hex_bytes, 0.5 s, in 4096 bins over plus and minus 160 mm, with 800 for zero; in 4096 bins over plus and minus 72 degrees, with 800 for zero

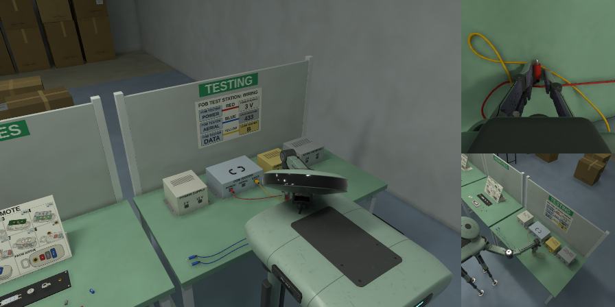R 291 1144 1502, 1 99 -12, -99 0 -12, 21. Base. Camera 1966, -1 50 87, 100 2 0

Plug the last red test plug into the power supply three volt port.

7EF80A7FF800800800D33800800800
